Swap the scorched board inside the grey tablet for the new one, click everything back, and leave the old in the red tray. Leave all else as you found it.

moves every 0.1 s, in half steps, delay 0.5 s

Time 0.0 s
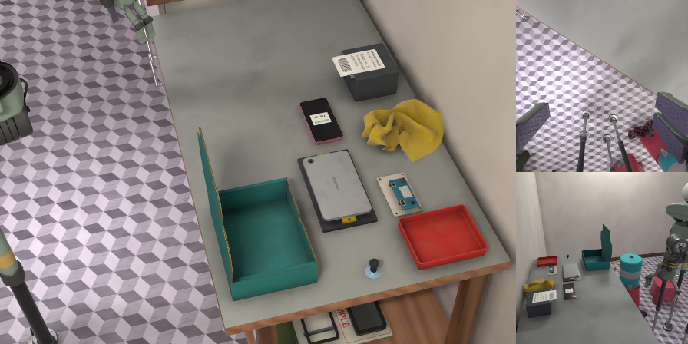C547 R410786639511599500571492430120e316748630

hold
R510498489502502498500
R526496475505506497500
R545492454509512493500
R562490436511518492500
R574488424512520488500
R578486422512520488500
R578486420512522486500
R578486420512522486500e574502519
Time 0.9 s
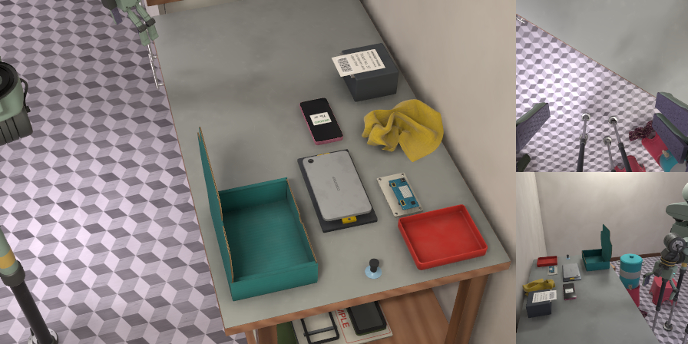C547 R415785634514599503568493427120e319747631

R576488422510520485500e582516522
R578488422510520485500e581502512
R578486422510522483500e575488501
R576486420510522483500e585502502
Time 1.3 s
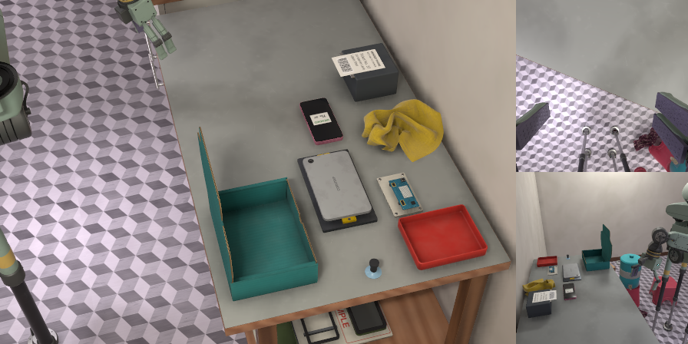C547 R431782618523597509556495417120e331742633

R576486420509520483500e592516503
R578488420507520483500e590508495
R578486422507522483500e577492487
R576486422507522483500e585508486
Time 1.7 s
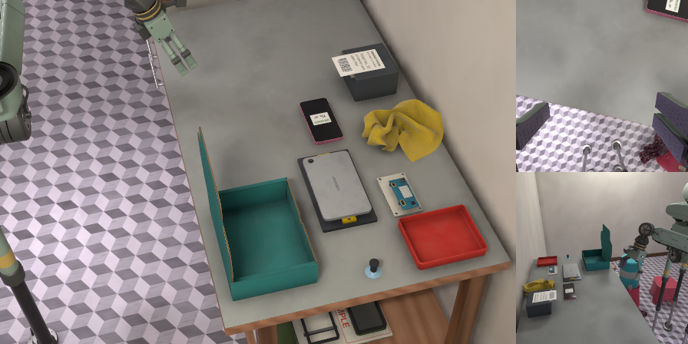C547 R449779599536592513540497408120e348742635

R571486425507520483500e587520486
R562490436504516484500e571518486
R540492459504510488500
R516496484
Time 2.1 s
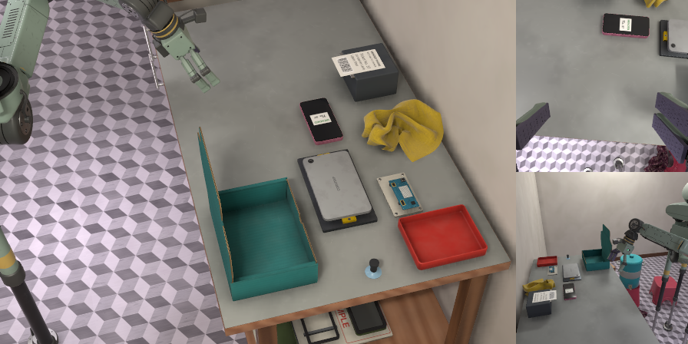C547 R463777585546588512528499404120e367743634

R504500499500502498500
hold
hold
B504501496
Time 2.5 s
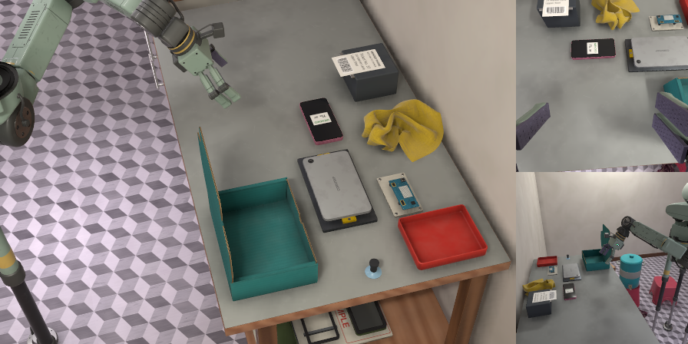C547 R476775572556582510517500401120e382745631

B515502484
B530504469
B544506454
B555507444
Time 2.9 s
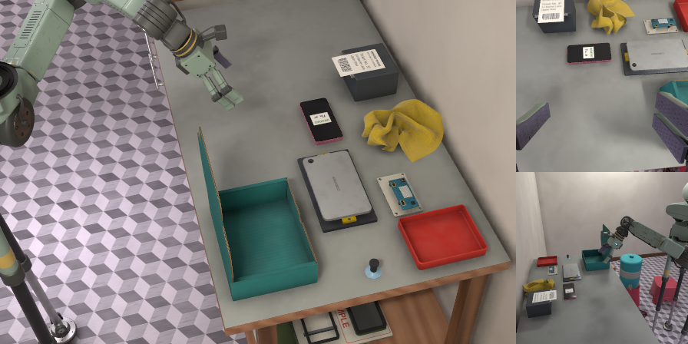C547 R476775571557582509516500401120e382745631

B559507438
B560507437
B558507439
B550506448
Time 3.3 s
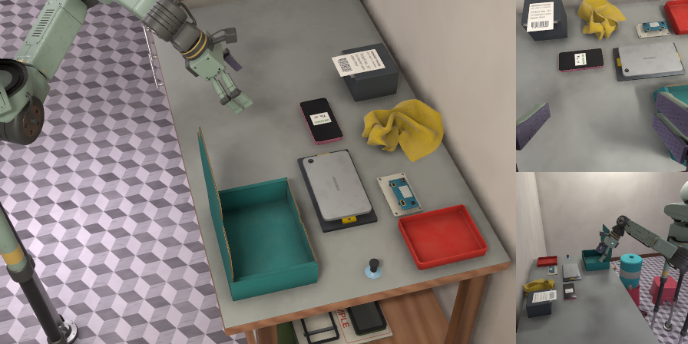C547 R491774563558582503506500400120e398745631

B540505458
B526504472
hold
hold
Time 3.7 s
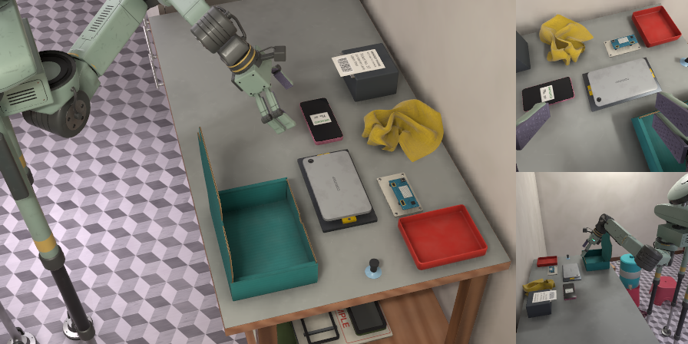C547 R513775547557582494490500400120e436745629

hold
hold
hold
hold
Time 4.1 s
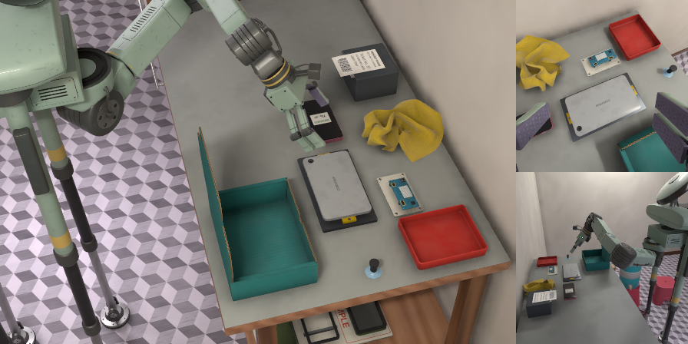C547 R524775537556582489481500402120e455745625

hold
hold
hold
R501514504501514506500
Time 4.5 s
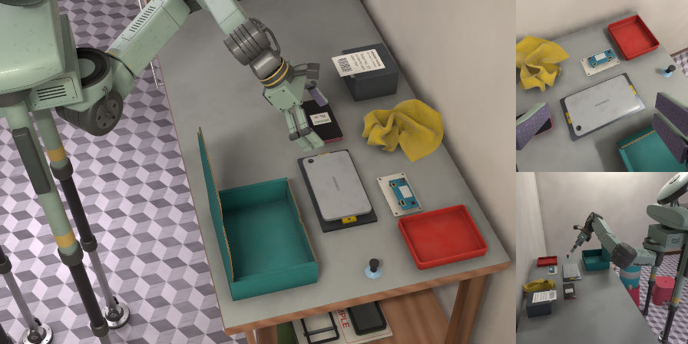C547 R523775537557582489481500402120e454745625

R505530509504528515500
R508540513505534519500
R506540513507536519500
R504538513508536517500
R506538513508536515500
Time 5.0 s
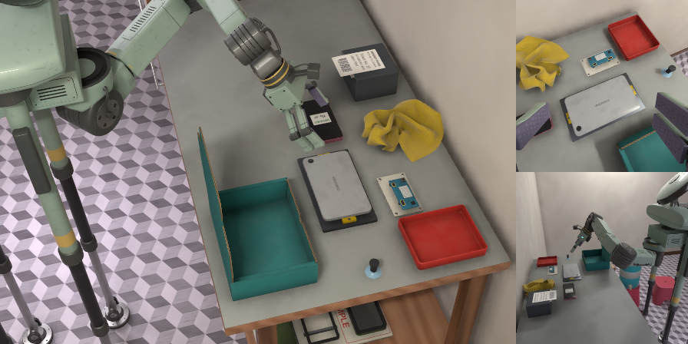C547 R523775537556582489481500402120e454746625

R506538513510536516500
R506538513512534516500
R506538513512534514500
R506538513512534514500
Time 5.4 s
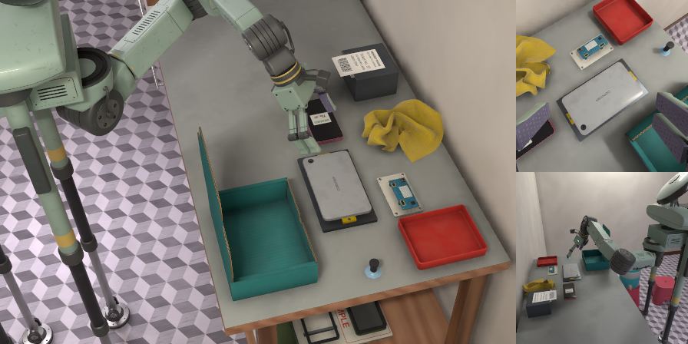C547 R524782540541589481457500410120e456754627

R504538515514534512500
R506536515514534512500
R506536513517536510500
R506536513517536510500
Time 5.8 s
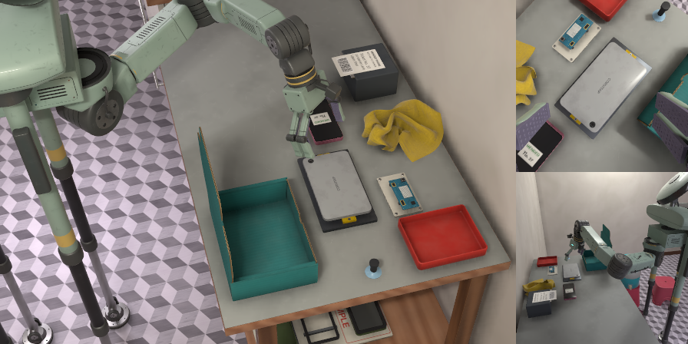C547 R525791542525594478435500424120e459759626

R506538515517536509500
R506538515517534509500
R506538515517534507500
R506534513518532505500
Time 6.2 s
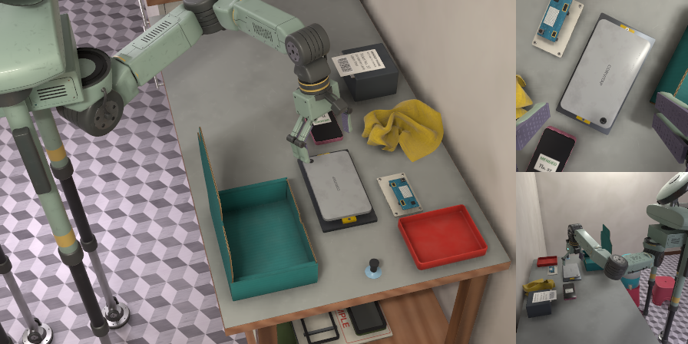C547 R527798545512598483418500442120e463761622

R505520509512520502500
hold
hold
R500500500500500500500
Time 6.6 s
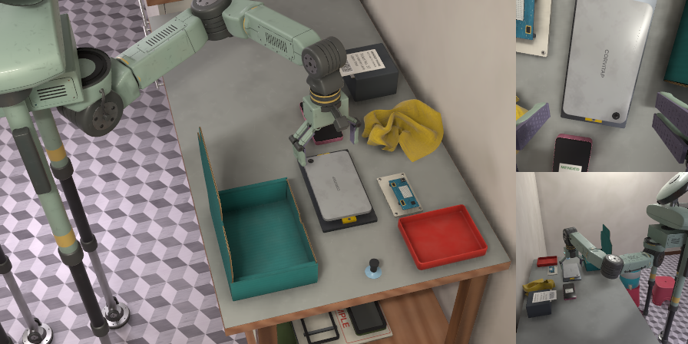C547 R528807549501600495405499468120e467762618

hold
hold
R500516498
R500532498
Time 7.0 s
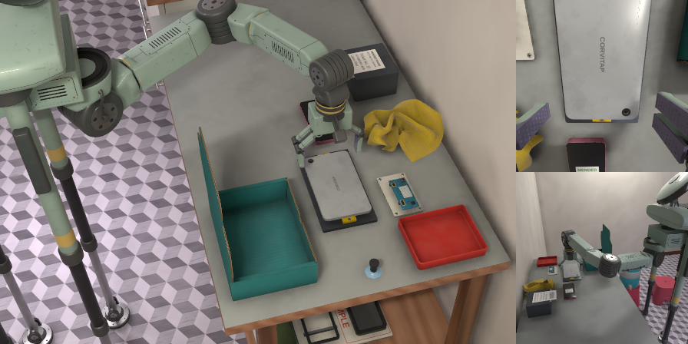C547 R528810550500600500403500477120e468762616

R500536500
R500528502
R498520500
R500514500
R500508500
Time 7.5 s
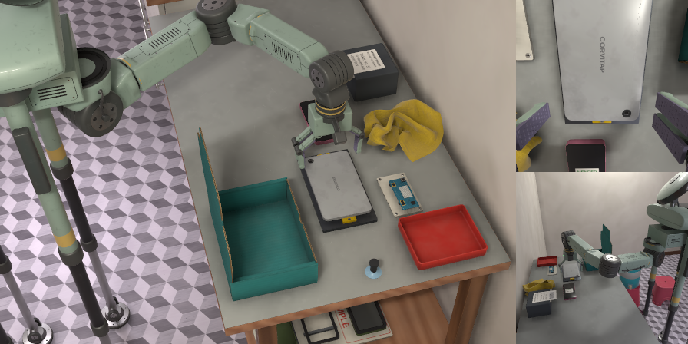C547 R529814550500600500403500477120e469764616

hold
hold
hold
R500500500500500500478
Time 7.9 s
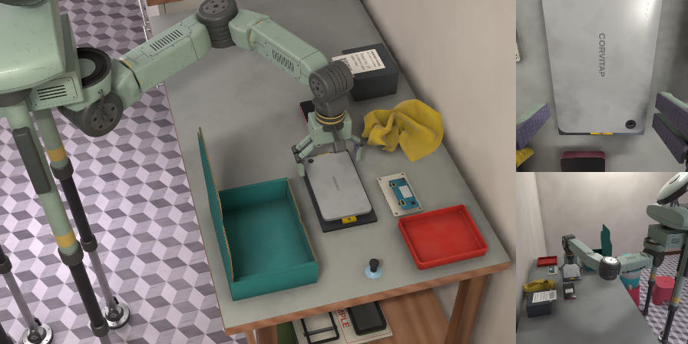C547 R528818550500600500403500477120e469766617

hold
hold
hold
hold
hold
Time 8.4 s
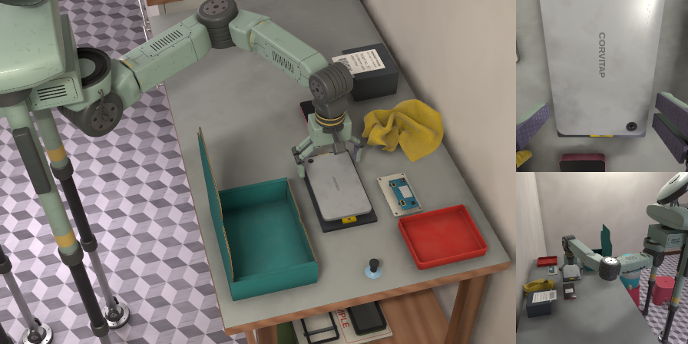C547 R528818550500600500403500477117e469766617

hold
R500500500
R500496500
R500490500
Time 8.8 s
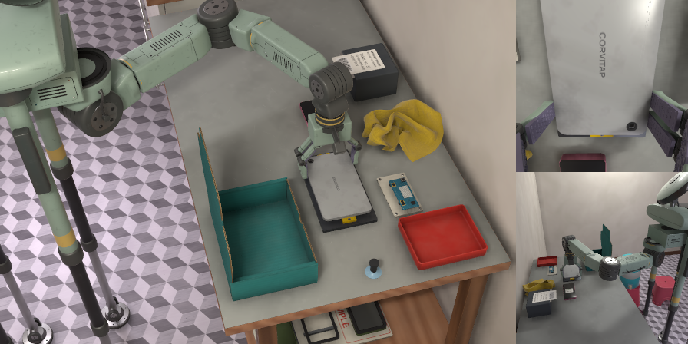C547 R528818550500600500403500477107e469766617

R500480500
R500472500
R500480500e503498496
R500490500
hold
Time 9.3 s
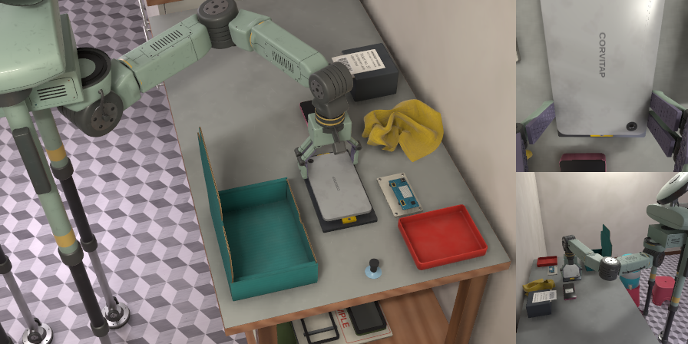C547 R528818550500600500403500477107e468766617

hold
R495480503
R490456511
R476434525500502500500e473448518
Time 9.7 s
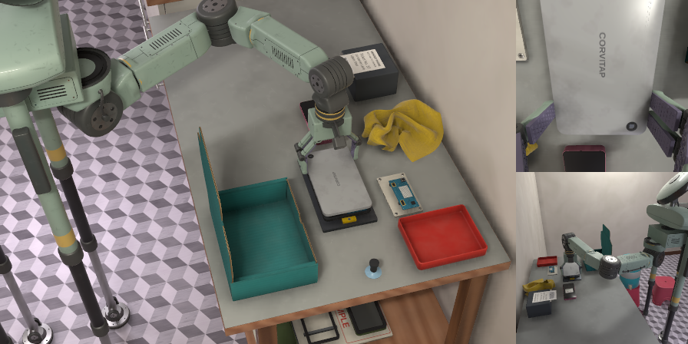C547 R528814550500600500403500477107e469765617

R462428539500506500500e455436532
R446436553500506500500e441450546
R436450564500506502500
R429470573500506502500
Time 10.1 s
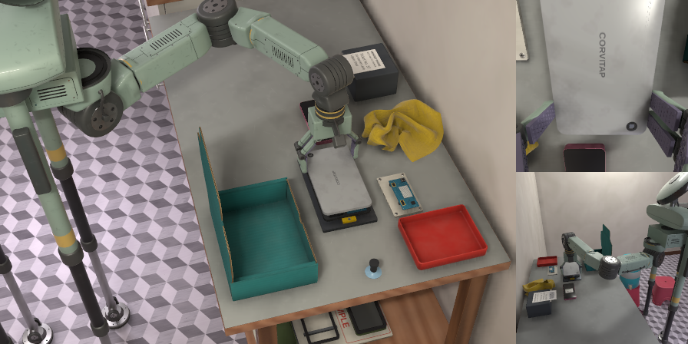C547 R528811550500600500403500477107e468763617

R427488574500506502500
R427508572500506502500e407486557
R427524570500506502500e403490553
R432544567500506502500
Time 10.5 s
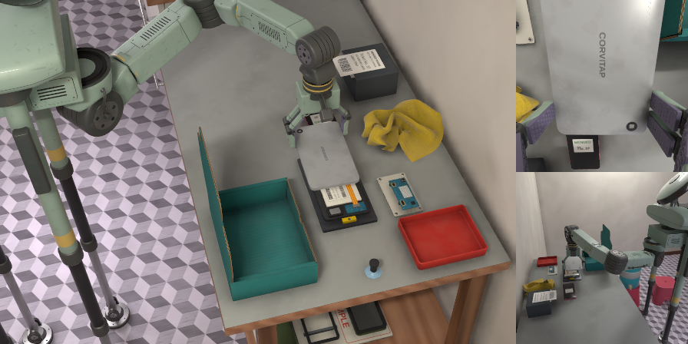C547 R519797559501600500402501481107e456753626

R441560560500506500500
R452578550500506500500
R460584539500506502500
R474574525500504502500
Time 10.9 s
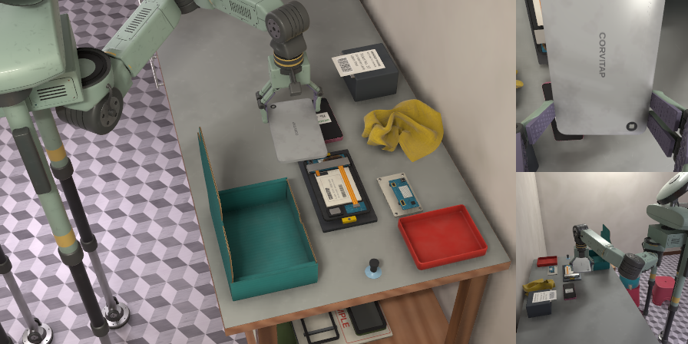C547 R502797576500600500401500486107e438751638

R486560514
R493544507
R495528503
R498514502
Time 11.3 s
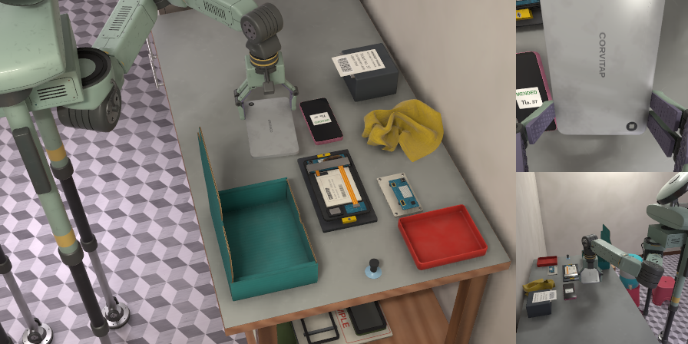C547 R492810586501600499401501489107e423761646

hold
hold
R500500500
hold
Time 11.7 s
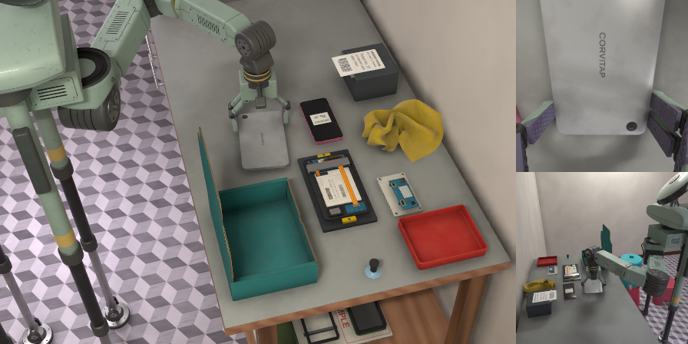C547 R489822589500600500400500491107e420766648

hold
hold
R500500500500500500513
hold
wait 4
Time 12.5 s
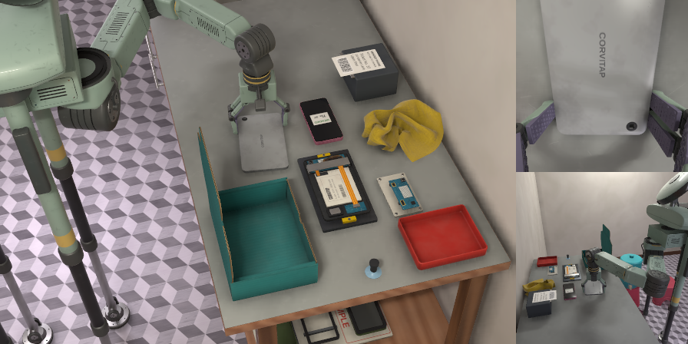C547 R489822589500600500400500491107e420766648

R500498500
R500490500
R507480493
R521472479
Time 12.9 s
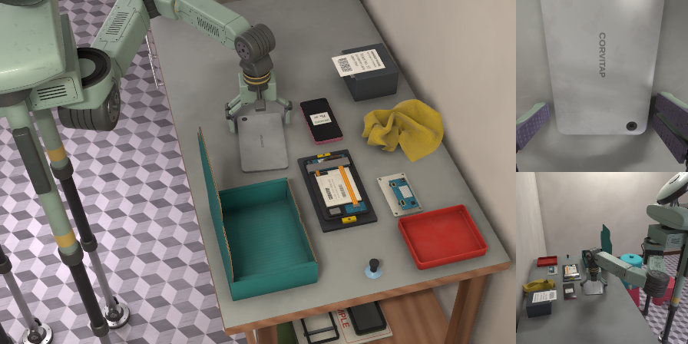C547 R489822589500600500400500491120e420766648

R540470459500498500500
R559472444500494500500
R568478433500492500500
R571482431500492498500
R573484428500492498500
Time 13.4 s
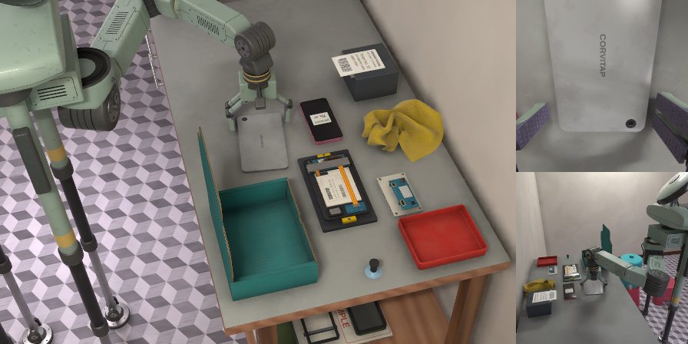C547 R491818587500600500400500491120e423764647

R571486429500494498500
R571488429500494500500
R571490431500492500500
R568490435500492498500
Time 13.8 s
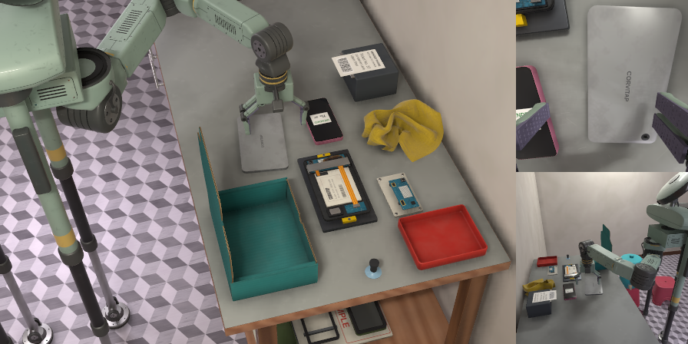C547 R504813574500600500401500486120e441759639

R559490442498494498500
R542494458498496498500
R524498477
hold
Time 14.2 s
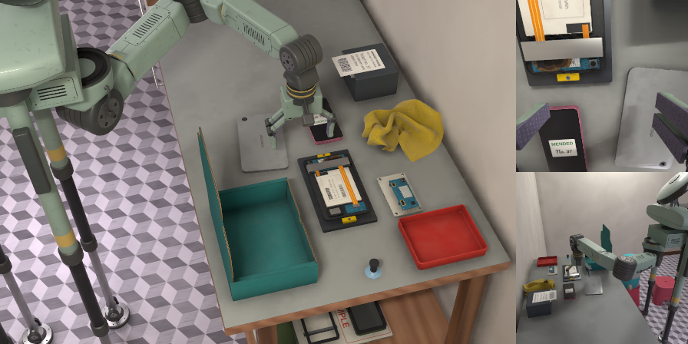C547 R517811561499600500402499482120e458757626

R500500502
hold
hold
R500516500500500500485
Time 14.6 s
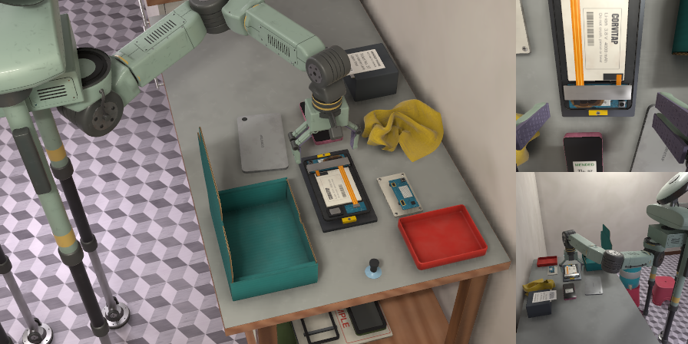C547 R528809550499600500403499477120e467756616

R500532502
R500536502
R500530502
R500520500
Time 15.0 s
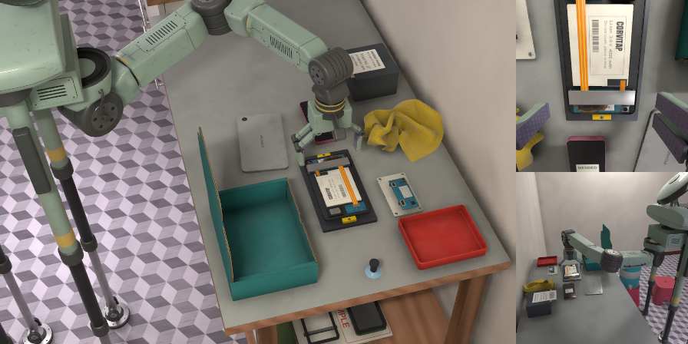C547 R528809550500600500403500478120e467756616

R500514500
R500508500
hold
hold
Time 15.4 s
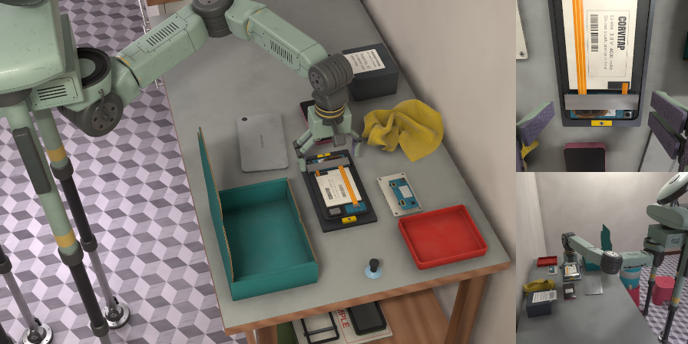C547 R528815551500600500403500478105e467759617

hold
R500500500502500500483
hold
hold
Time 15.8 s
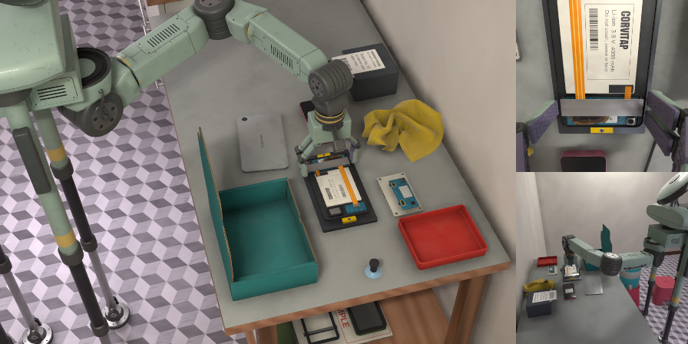C547 R528817551500600500403500478105e467760617

hold
hold
hold
hold
hold
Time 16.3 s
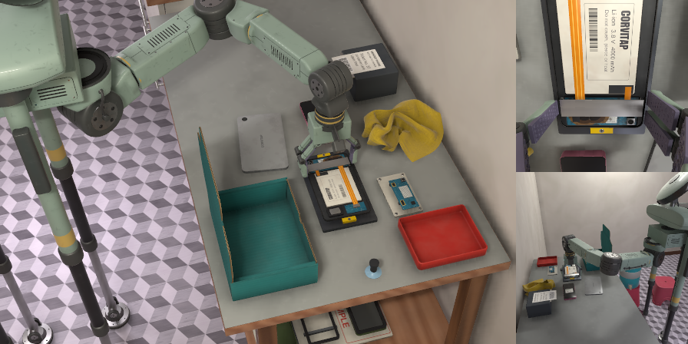C547 R528817550500600501403500478105e467760617

hold
hold
R500496500
R500478500
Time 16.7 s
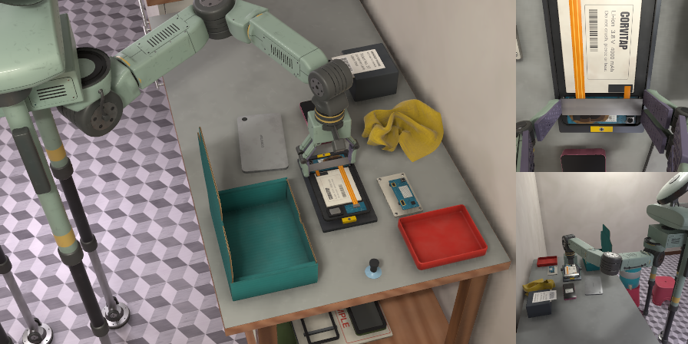C547 R528817551500600500403500478097e467759617

R500468500
R498478500
hold
hold
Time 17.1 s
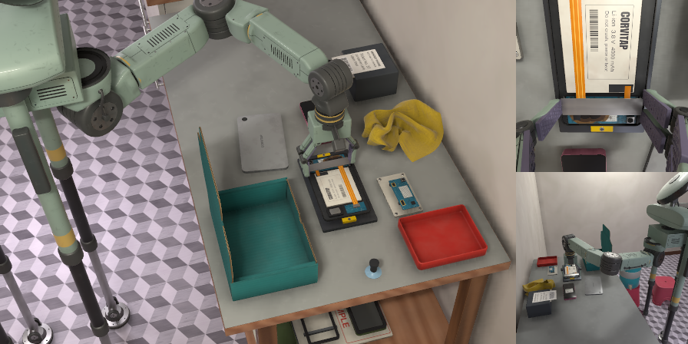C547 R528816550500600500403500478096e467759617

hold
hold
R503482490
R507462479
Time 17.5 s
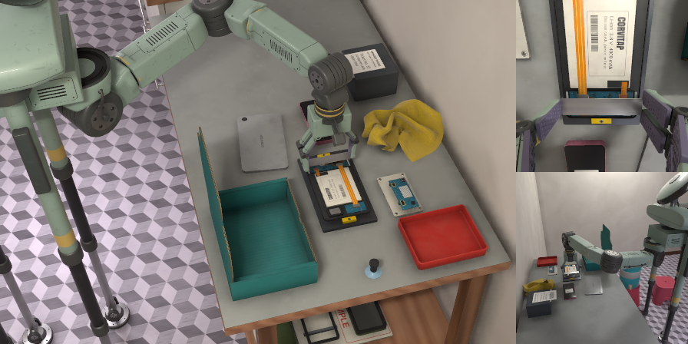C547 R528812551500600501403500478096e467757617

R513448453
R520448430
R525458411
R528476401
R529494399498500498500
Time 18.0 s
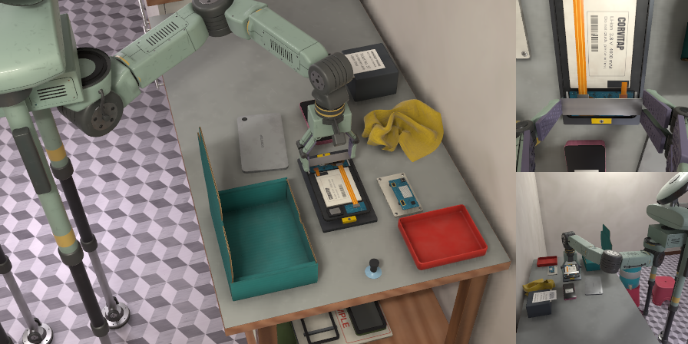C547 R529810549500600500403500477096e468755615

R528508401
R528524401
R528538407
R524558421
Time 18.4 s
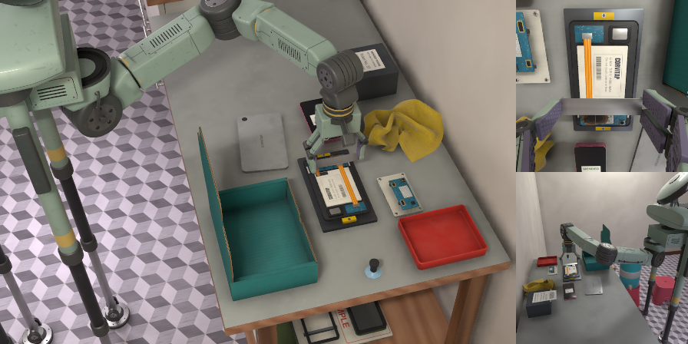C547 R534800531499600501403499478096e476751599

R520570432
R514570456
R508558473
R504540488
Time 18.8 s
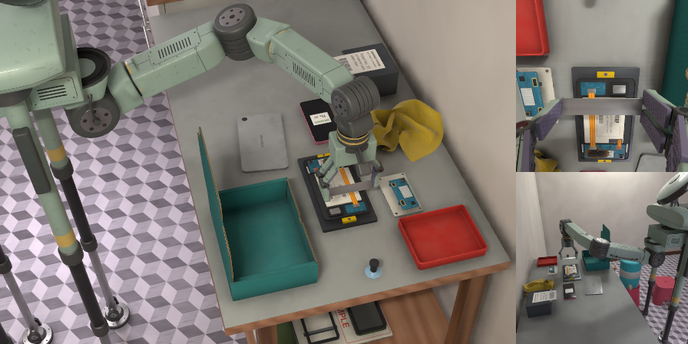C547 R539803513500600500403500477096e483753581

R501528494
R500514498
hold
hold
